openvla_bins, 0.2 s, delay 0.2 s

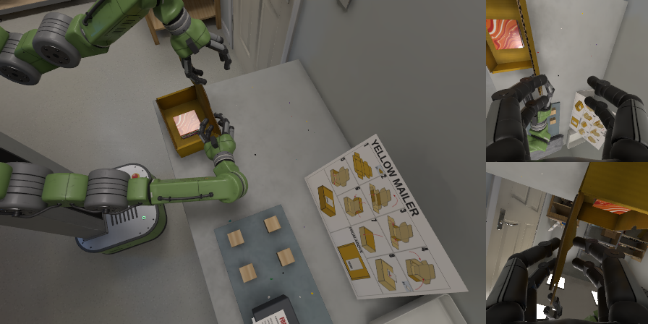R -96 -128 822, -25 -77 58, -89 42 17, 16, tips 18 -16 146, 18 16 147, -18 15 146, -18 -19 148. L -85 -258 695, 38 33 87, 86 -47 -19, 58, tips 18 37 146, 18 -37 146, -18 -37 147, -18 37 147. Base. Camera 885, 3 -37 -93

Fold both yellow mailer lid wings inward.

133 126 129 119 101 132 15 128 123 131 128 137 132 128 137 132 128 119 132 128 128 128 128 128 128 118 128 128 128 128 128 128 128 128 128 128 128 128 128 128 128
